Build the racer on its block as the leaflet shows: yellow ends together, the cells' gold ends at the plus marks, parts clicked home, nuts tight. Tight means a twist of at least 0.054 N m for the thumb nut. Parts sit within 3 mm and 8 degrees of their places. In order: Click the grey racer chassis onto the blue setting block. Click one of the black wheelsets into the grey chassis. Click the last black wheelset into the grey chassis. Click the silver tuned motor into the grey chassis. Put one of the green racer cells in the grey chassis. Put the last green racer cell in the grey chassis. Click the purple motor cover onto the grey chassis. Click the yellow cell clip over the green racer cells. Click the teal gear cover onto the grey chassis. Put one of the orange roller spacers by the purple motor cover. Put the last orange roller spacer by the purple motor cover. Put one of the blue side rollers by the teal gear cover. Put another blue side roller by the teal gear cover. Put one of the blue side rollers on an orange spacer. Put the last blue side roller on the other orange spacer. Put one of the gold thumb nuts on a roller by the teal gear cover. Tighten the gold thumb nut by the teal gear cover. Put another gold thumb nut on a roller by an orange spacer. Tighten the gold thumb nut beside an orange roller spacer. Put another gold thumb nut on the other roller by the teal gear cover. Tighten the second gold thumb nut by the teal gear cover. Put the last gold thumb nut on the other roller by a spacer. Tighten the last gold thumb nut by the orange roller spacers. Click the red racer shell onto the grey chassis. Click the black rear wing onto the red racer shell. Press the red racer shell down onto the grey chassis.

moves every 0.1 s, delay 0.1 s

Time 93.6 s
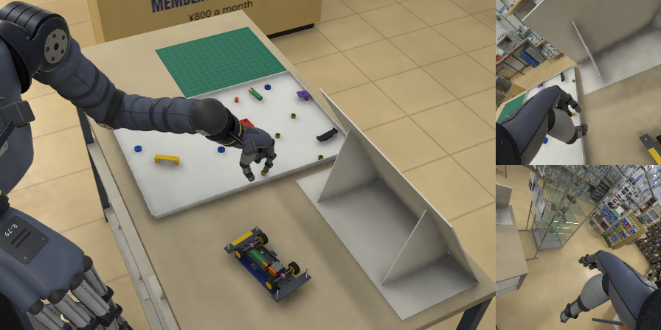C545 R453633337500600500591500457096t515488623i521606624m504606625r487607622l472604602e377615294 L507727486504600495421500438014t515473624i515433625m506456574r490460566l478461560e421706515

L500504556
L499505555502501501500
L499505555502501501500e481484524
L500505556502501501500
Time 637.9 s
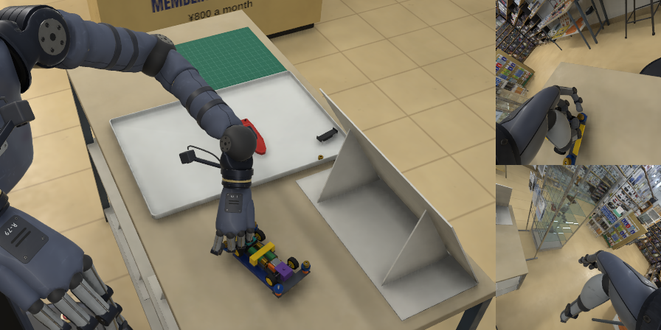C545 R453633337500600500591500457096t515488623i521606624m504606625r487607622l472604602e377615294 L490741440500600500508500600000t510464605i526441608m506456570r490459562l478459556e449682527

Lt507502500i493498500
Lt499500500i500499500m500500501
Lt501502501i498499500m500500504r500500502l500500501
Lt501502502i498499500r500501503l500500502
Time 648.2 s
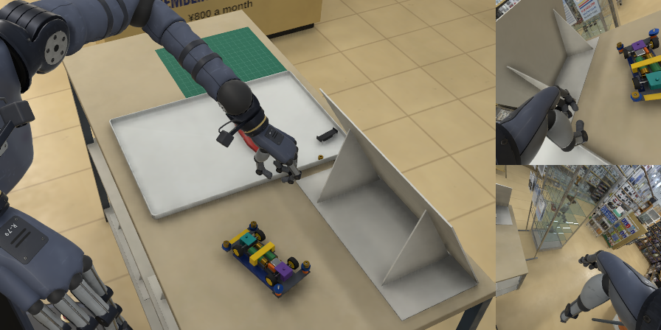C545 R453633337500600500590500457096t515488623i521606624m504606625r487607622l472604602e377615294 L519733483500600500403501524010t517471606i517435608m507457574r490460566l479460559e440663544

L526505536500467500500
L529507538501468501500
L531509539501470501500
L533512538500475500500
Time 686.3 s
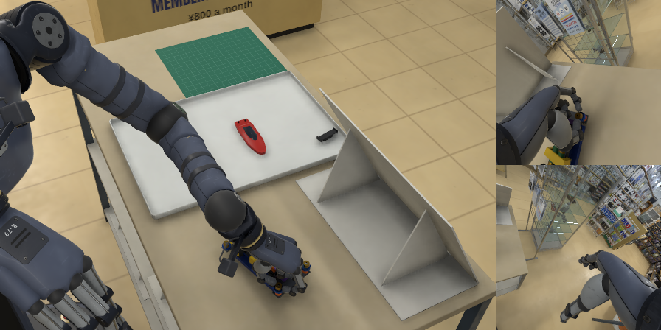C545 R453633337500600500590500457096t515488623i521606624m504606625r487607622l472604602e377615294 L516739413500600500401500512005t514467606i524440608m507455570r490458563l479460556e457699489

Lt503496499i499506498
Lt500492498i501510497
Lt499491498i502510497
hold
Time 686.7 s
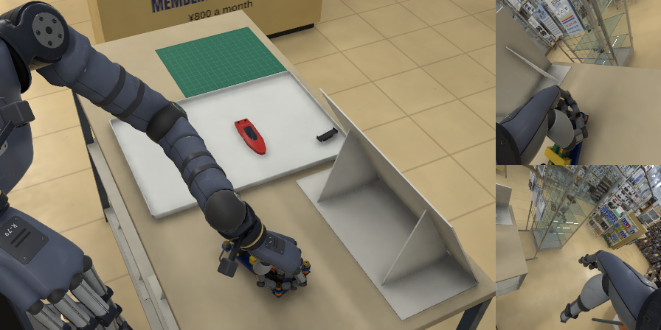C545 R453633337500600500590500457096t515488623i521606624m504606625r487607622l472604602e377615294 L516739413500600500401500512002t519466606i519443607m507455570r490458563l479460556e457699489

Lt499492497
Lt498492496
Lt498491496i502508496
Lt498491496
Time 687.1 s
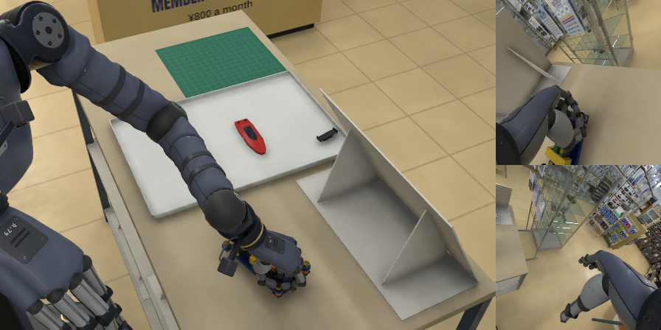C545 R453633337500600500590500457096t515488623i521606624m504606625r487607622l472604602e377615294 L516739413500600500401500512001t517466607i520443608m507455570r490458563l479460556e457699489

Li502509496
Lt499490496
Li499509496
Lt497498499i501502499
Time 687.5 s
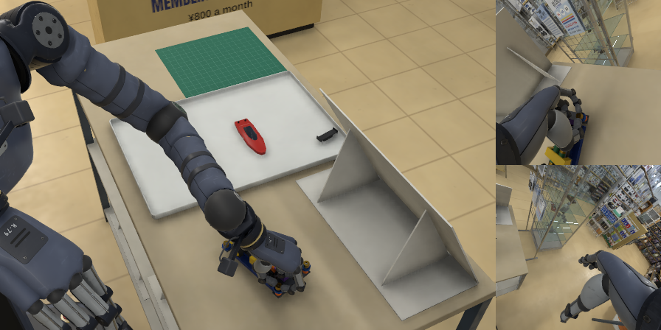C545 R453633337500600500590500457096t515488623i521606624m504606625r487607622l472604602e377615294 L516739413500600500401500512000t513465607i525444608m507455570r490458563l479460556e457699489

Lt497500500i502500500
Lt496502500i503497500
Lt499502500
Lt503503499i498496499
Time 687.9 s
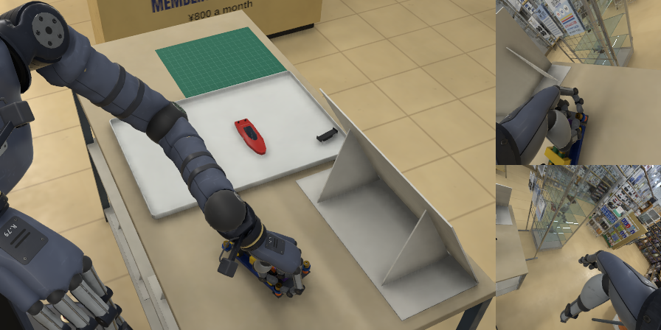C545 R453633337500600500590500457096t515488623i521606624m504606625r487607622l472604602e377615294 L516739413500600500401500512001t508465607i527443608m507455570r490458563l479460556e457699489

Lt508503499i493496499
Lt510502500i491497500
Li493499500
Lt504497499i497504499
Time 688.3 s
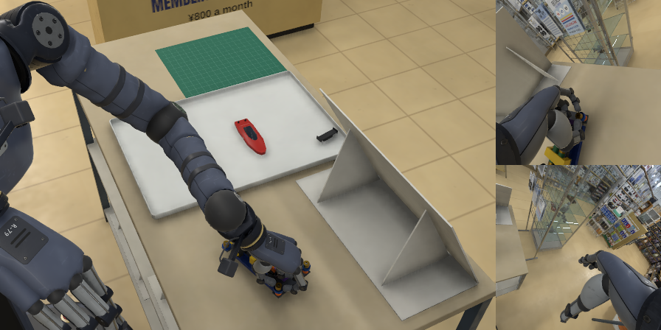C545 R453633337500600500590500457096t515488623i521606624m504606625r487607622l472604602e377615294 L516739413500600500401500512006t517468606i520439607m507455570r490458563l479460556e457699489

Lt501493498i500509498
Lt501490497i502511497
Lt499492497
Lt499492497
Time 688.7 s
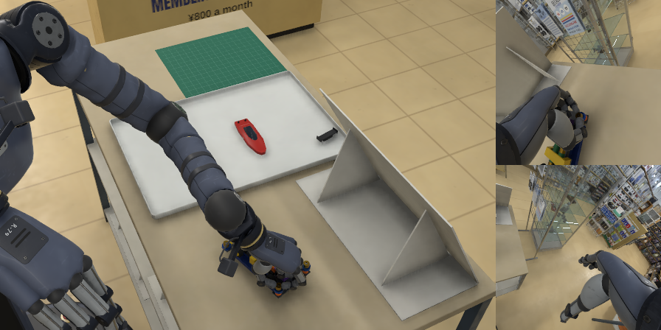C545 R453633337500600500590500457096t515488623i521606624m504606625r487607622l472604602e377615294 L516739413500600500401500512002t519466606i519443608m507455570r490458563l479460556e457699489

Lt498492497
Li502508496
Lt498491496
Li502509496
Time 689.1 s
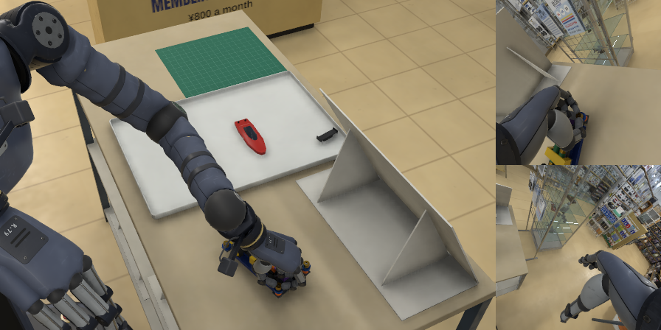C545 R453633337500600500590500457096t515488623i521606624m504606625r487607622l472604602e377615294 L516739413500600500401500512001t516465607i520443608m507455570r490458563l479460556e457699489

Lt499490496
hold
Li499509496
Lt498501500i503501499
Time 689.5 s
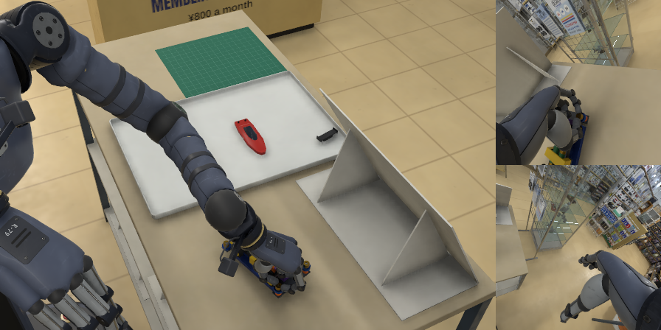C545 R453633337500600500590500457096t515488623i521606624m504606625r487607622l472604602e377615294 L516739413500600500401500512000t511463606i523445608m507455570r490458563l479460556e457699489

Lt497503500i504498500
hold
Lt501503500i500496500
Lt506503500i495496500
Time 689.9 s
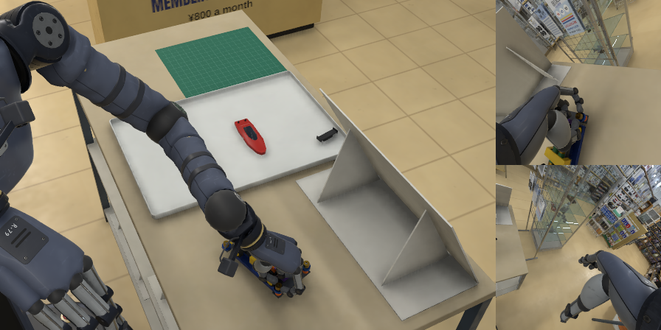C545 R453633337500600500590500457096t515488623i521606624m504606625r487607622l472604602e377615294 L516739413500600500401500512001t508465606i527443608m507455570r490458563l479460556e457699489

Lt510503500i492496500
Lt509502500i492498500
Lt506499499i496502499
Lt502495499i499507498
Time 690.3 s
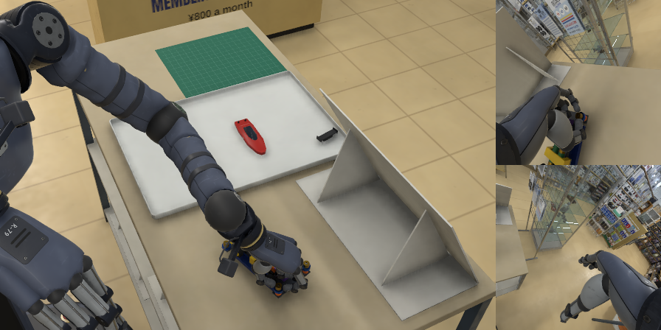C545 R453633337500600500590500457096t515488623i521606624m504606625r487607622l472604602e377615294 L516739413500600500401500512006t518468606i519439608m507455570r490458563l479460556e457699489

Lt500491498i501510497
Lt498491498i501509497
Lt499492497
Lt499492496i502508496
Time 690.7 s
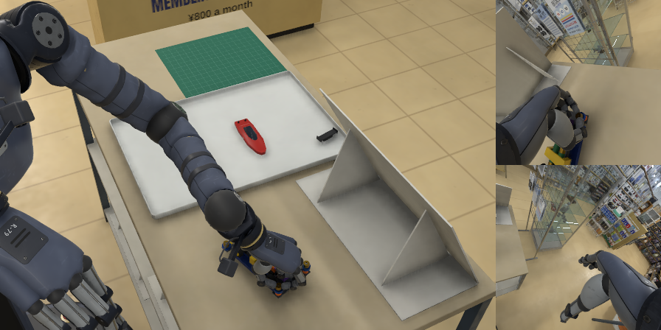C545 R453633337500600500590500457096t515488623i521606624m504606625r487607622l472604602e377615294 L516739413500600500401500512002t518466607i518443608m507455570r490458563l479460556e457699489

Lt499492496
Lt499491496i503508496
Lt498491496i502509496
Lt499490496
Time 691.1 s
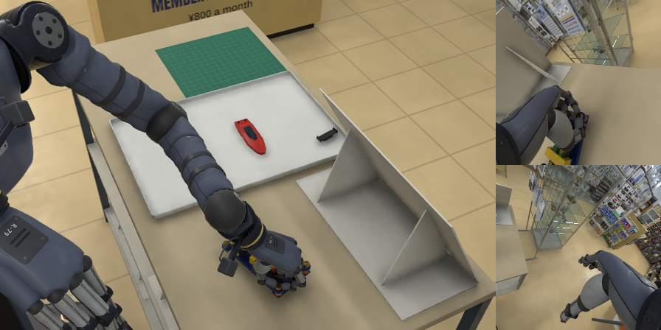C545 R453633337500600500590500457096t515488623i521606624m504606625r487607622l472604602e377615294 L516739413500600500401500512001t515465607i521443608m507455570r490458563l479460556e457699489

Lt500490496i500509496
hold
Lt499499500i503502500
Lt497502500i503499500
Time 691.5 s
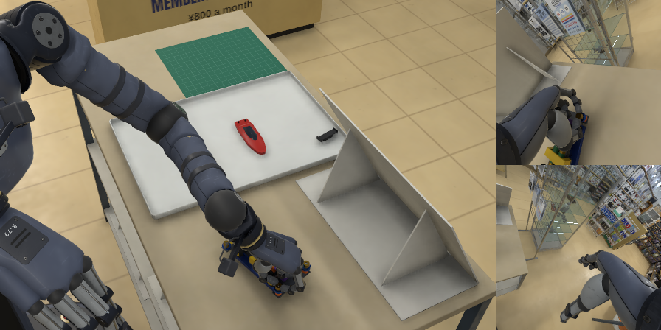C545 R453633337500600500590500457096t515488623i521606624m504606625r487607622l472604602e377615294 L516739413500600500401500512000t511464607i525445608m507455570r490458563l479460556e457699489

Lt496502500i503497500
Lt499502499i501497499
Lt504502499i497496499
Lt509503500i493496500
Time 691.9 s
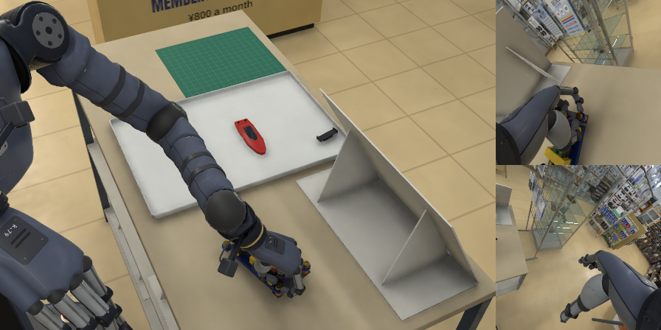C545 R453633337500600500590500457096t515488623i521606624m504606625r487607622l472604602e377615294 L516739413500600500401500512002t509466606i527442608m507455570r490458563l479460556e457699489

Lt510502500i491497500
Lt507500500i494500500
Lt503497499i498505499
Lt501492498i501509498
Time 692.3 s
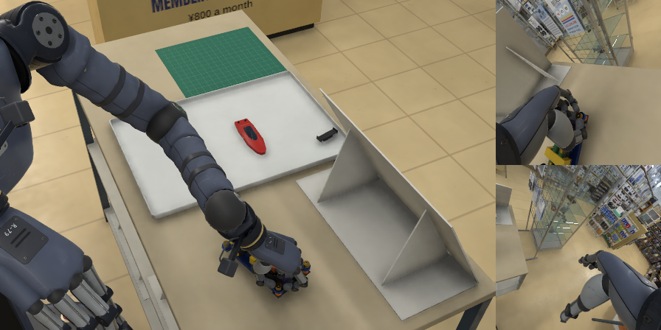C545 R453633337500600500590500457096t515488623i521606624m504606625r487607622l472604602e377615294 L516739413500600500401500512006t519468606i518439607m507455570r490458563l479460556e457699489

Lt500491497i501510497
Lt498492497
Li502508496
Lt499492497
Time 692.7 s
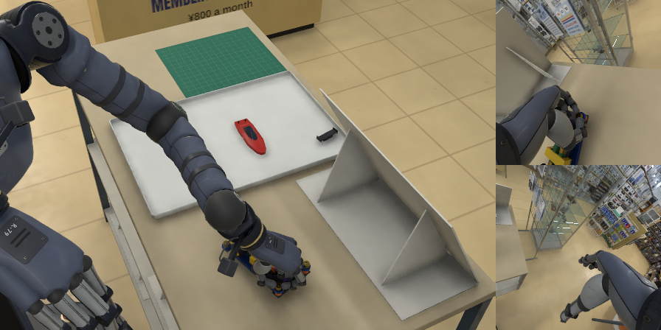C545 R453633337500600500590500457096t515488623i521606624m504606625r487607622l472604602e377615294 L516739413500600500401500512002t518466606i518443608m507455570r490458563l479460556e457699489

Lt499491497
Li502509496
Lt499491496
Lt500491496i501509496
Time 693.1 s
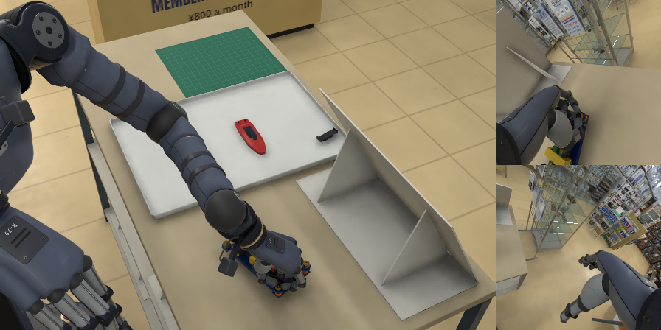C545 R453633337500600500590500457096t515488623i521606624m504606625r487607622l472604602e377615294 L516739413500600500401500512000t514465607i522444608m507455570r490458563l479460556e457699489

hold
Lt502491497
Lt498501500i503500499
Lt497503500i504497499
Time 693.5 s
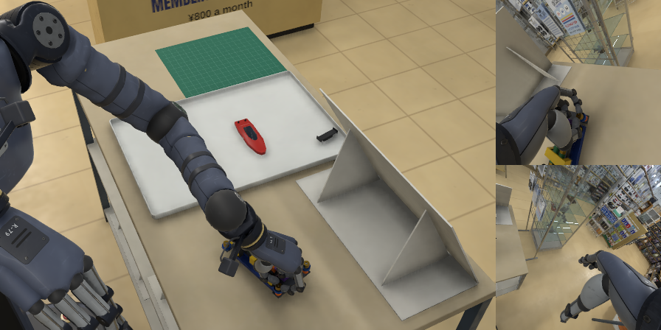C545 R453633337500600500590500457096t515488623i521606624m504606625r487607622l472604602e377615294 L516739413500600500401500512000t511462606i524445608m507455570r490458563l479460556e457699489

Lt498504500
Lt502503500i499496500
Lt507503500i494496500
Lt510503500i491497500
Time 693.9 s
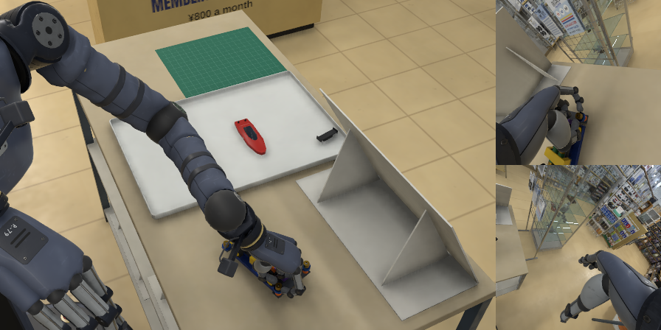C545 R453633337500600500590500457096t515488623i521606624m504606625r487607622l472604602e377615294 L516739413500600500401500512003t510466606i527441607m507455570r490458563l479460556e457699489

Lt509502500
Lt505498499i497503499
Lt502494498i500507498
Lt500491497i501510497
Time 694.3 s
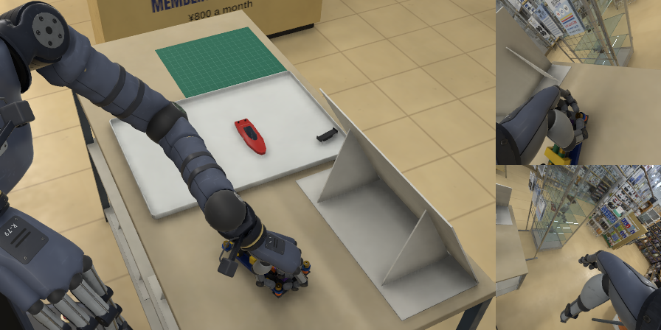C545 R453633337500600500590500457096t515488623i521606624m504606625r487607622l472604602e377615294 L516739413500600500401500512005t520468606i519441607m507455570r490458563l479460556e457699489

Lt498491498i501509498
hold
Lt498492497
Lt499491496i502508496
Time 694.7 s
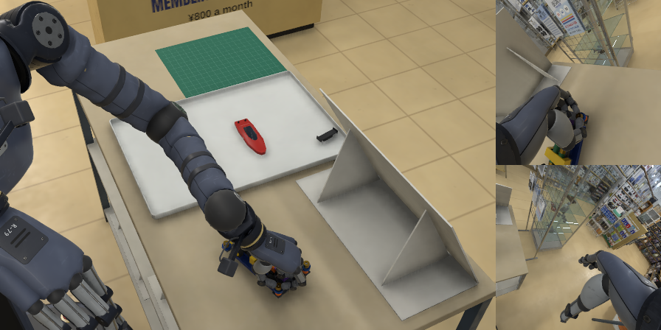C545 R453633337500600500590500457096t515488623i521606624m504606625r487607622l472604602e377615294 L516739413500600500401500512002t517466607i519443608m507455570r490458563l479460556e457699489

Lt499491496
Lt499490496i502509496
Lt499490496i502509496
hold
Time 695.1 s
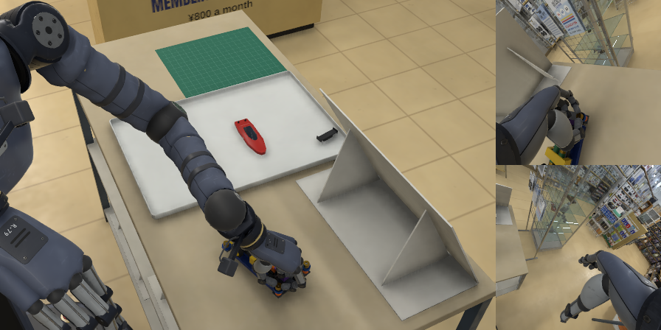C545 R453633337500600500590500457096t515488623i521606624m504606625r487607622l472604602e377615294 L516739413500600500401500512001t514465607i522444608m507455570r490458563l479460556e457699489

Li499509496
Lt498499500i501501500
Lt497502500i503498500
Lt497502499i503497499
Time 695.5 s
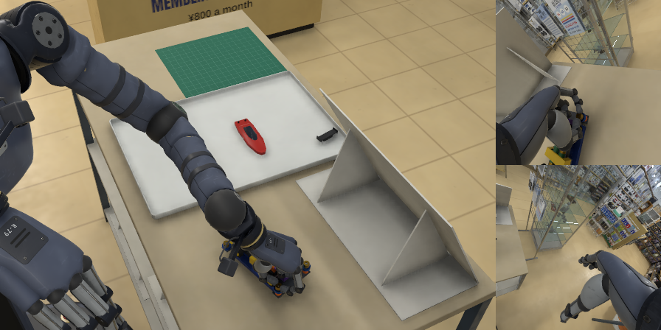C545 R453633337500600500590500457096t515488623i521606624m504606625r487607622l472604602e377615294 L516739413500600500401500512000t510464607i526445608m507455570r490458563l479460556e457699489

Lt500502499i500496499
Lt505502500i496496500
Lt509503500i492496500
Lt510502500i492498500
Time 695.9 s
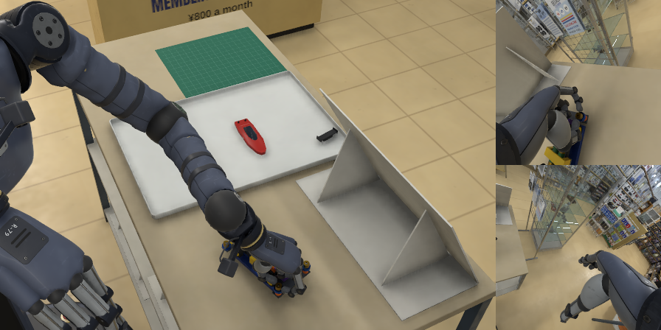C545 R453633337500600500590500457096t515488623i521606624m504606625r487607622l472604602e377615294 L516739413500600500401500512004t512467606i525440607m507455570r490458563l479460556e457699489

Lt506500499i495501499
Lt503496499i499506499
Lt501492498i501510498
Lt498491497i501510497
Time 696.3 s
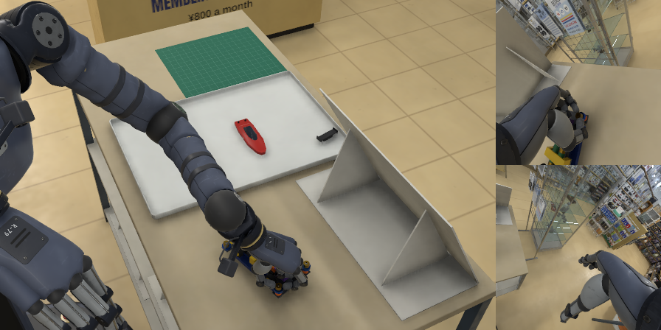C545 R453633337500600500590500457096t515488623i521606624m504606625r487607622l472604602e377615294 L516739413500600500401500512003t519467606i519442607m507455570r490458563l479460556e457699489

hold
hold
Lt499492496i502508496
Lt499491496
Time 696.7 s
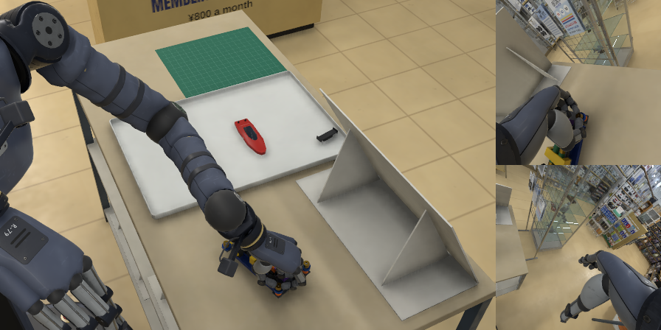C545 R453633337500600500590500457096t515488623i521606624m504606625r487607622l472604602e377615294 L516739413500600500401500512002t516466606i519443608m507455570r490458563l479460556e457699489

Li503508496
Lt499490496i502509496
Li502509496
Lt501490497i500509496
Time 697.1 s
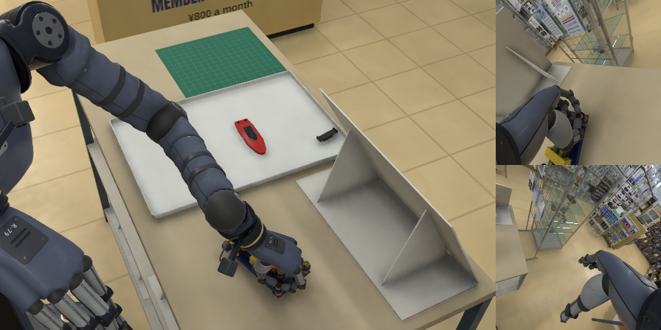C545 R453633337500600500590500457096t515488623i521606624m504606625r487607622l472604602e377615294 L516739413500600500401500512000t513465606i523444608m507455570r490458563l479460556e457699489

Lt498498500i502502500
Lt497501500i501499500
Lt496502500i502497500
Lt499502499i502497499
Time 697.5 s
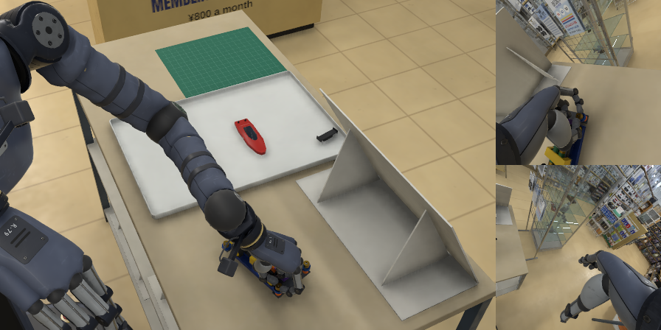C545 R453633337500600500590500457096t515488623i521606624m504606625r487607622l472604602e377615294 L516739413500600500401500512000t510464607i526445608m507455570r490458563l479460556e457699489

Lt503503500i498496500
Lt508503500i493496500
Lt510503500i491497500
L500500500t508501500i494499500
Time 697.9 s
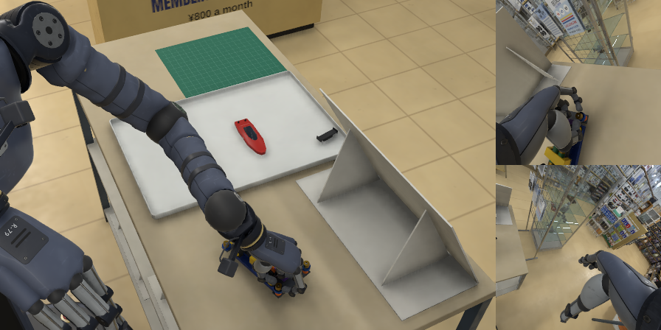C545 R453633337500600500590500457096t515488623i521606624m504606625r487607622l472604602e377615294 L516739413500600500401500512005t514467606i523440608m507455570r490458563l479460556e457699489

Lt504497499i497504499
Lt501493498i500508498
Lt500490497i501510497
Lt498492497i501508497
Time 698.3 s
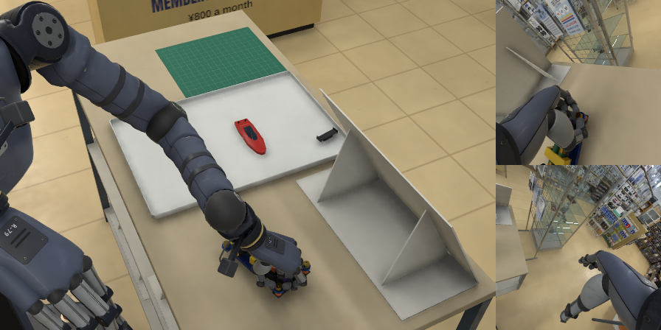C545 R453633337500600500590500457096t515488623i521606624m504606625r487607622l472604602e377615294 L516739413500600500401500512002t519466606i519443607m507455570r490458563l479460556e457699489

Lt498492497
Li502508496
Lt498492497
Lt498491496i503508496
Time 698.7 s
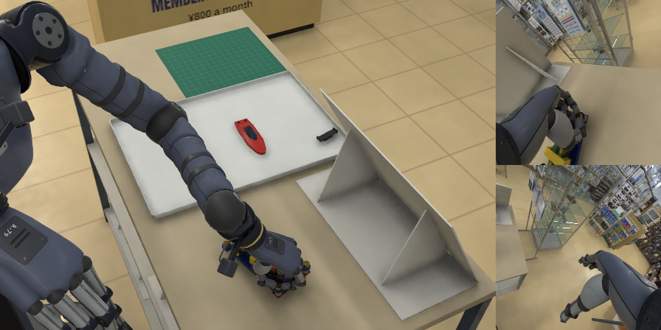C545 R453633337500600500590500457096t515488623i521606624m504606625r487607622l472604602e377615294 L516739413500600500401500512002t517466607i519443608m507455570r490458563l479460556e457699489

Li502509496
Lt499490496
Li500509496
Lt500490496
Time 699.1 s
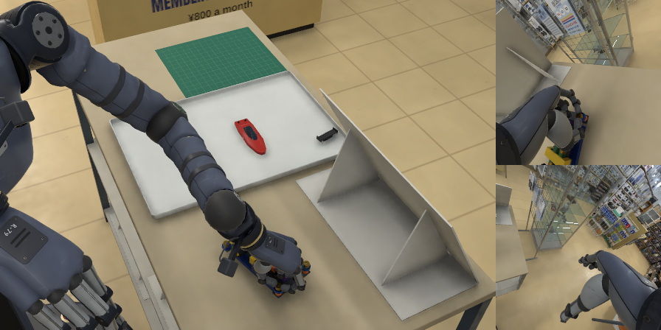C545 R453633337500600500590500457096t515488623i521606624m504606625r487607622l472604602e377615294 L516739413500600500401500512001t514465607i523444608m507455570r490458563l479460556e457699489

Lt497499499i503501499
Lt495501499i503498499
hold
Lt501502500i500496500
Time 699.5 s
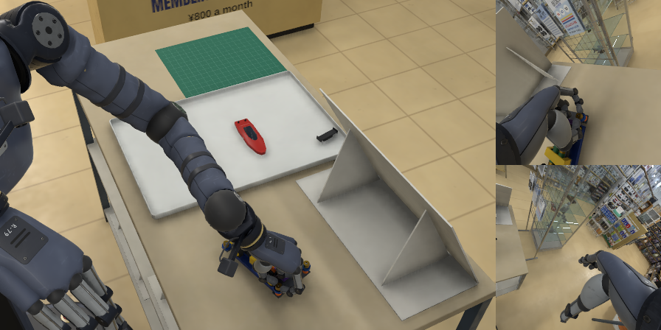C545 R453633337500600500590500457096t515488623i521606624m504606625r487607622l472604602e377615294 L516739413500600500401500512000t509465606i527444607m507455570r490458563l479460556e457699489

Lt506503500i495496500
Lt510503500i491496500
Lt509502500i492498500
Lt506499499i496502499
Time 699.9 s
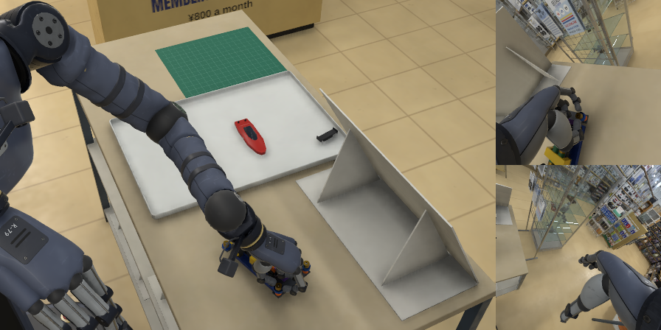C545 R453633337500600500590500457096t515488623i521606624m504606625r487607622l472604602e377615294 L516739413500600500401500512006t516468606i521439607m507455570r490458563l479460556e457699489

Lt502495498i500507498
Lt500491497i501510497
Lt498491498i501509498
Li501508497
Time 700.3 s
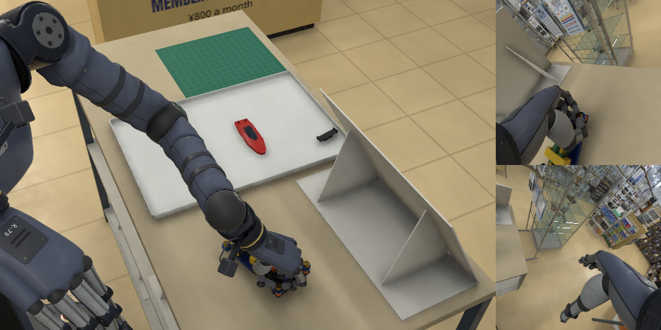C545 R453633337500600500590500457096t515488623i521606624m504606625r487607622l472604602e377615294 L516739413500600500401500512002t519466606i519443607m507455570r490458563l479460556e457699489

hold
Lt498492496i502508496
Lt498491496i503508496
Lt498491496
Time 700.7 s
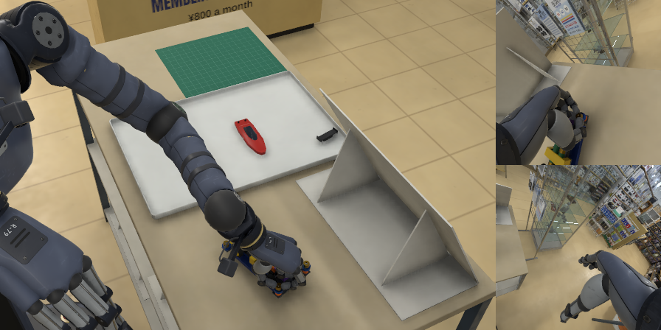C545 R453633337500600500590500457096t515488623i521606624m504606625r487607622l472604602e377615294 L516739413500600500401500512002t518466607i519443608m507455570r490458563l479460556e457699489

Lt499490496i502509496
Lt499490496
Li499509496
Lt498498500i501502500
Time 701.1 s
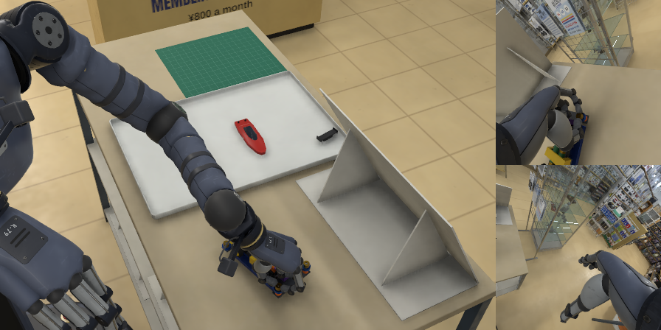C545 R453633337500600500590500457096t515488623i521606624m504606625r487607622l472604602e377615294 L516739413500600500401500512000t513465607i525444608m507455570r490458563l479460556e457699489

Lt497501500i502499500
Lt496502500i502497500
Lt499502499i501496499
Lt504503499i497496499
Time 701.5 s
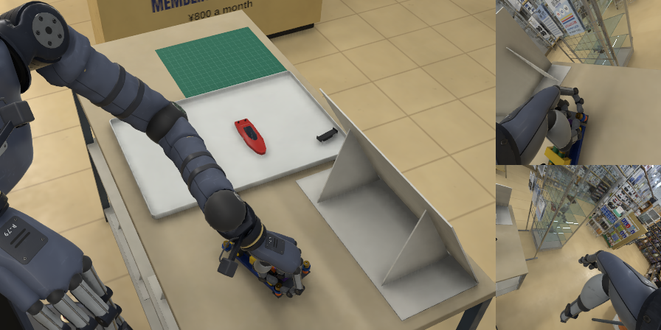C545 R453633337500600500590500457096t515488623i521606624m504606625r487607622l472604602e377615294 L516739413500600500401500512001t508465607i528443608m507455570r490458563l479460556e457699489

Lt509503500i493496500
Lt510502500i491497500
Lt507500500i494500500
Lt503496499i498505499
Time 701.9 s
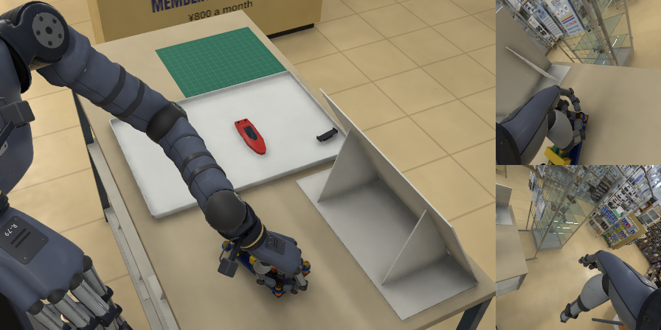C545 R453633337500600500590500457096t515488623i521606624m504606625r487607622l472604602e377615294 L516739413500600500401500512006t518468606i520439607m507455570r490458563l479460556e457699489

Lt501492498i501509498
Lt500491497i501510497
Lt499492497
Lt498492497
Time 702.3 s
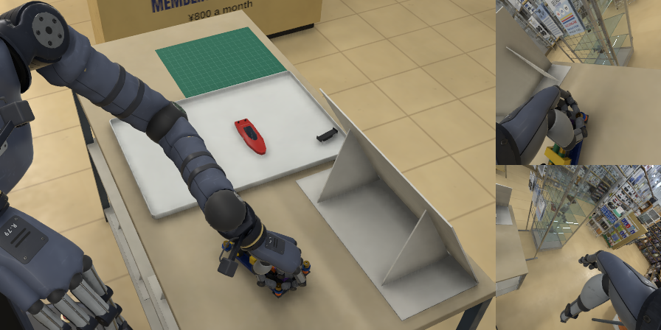C545 R453633337500600500590500457096t515488623i521606624m504606625r487607622l472604602e377615294 L516739413500600500401500512002t519466606i519443607m507455570r490458563l479460556e457699489

Li502508496
Lt498492496
Lt499491496i503509496
Lt498491496
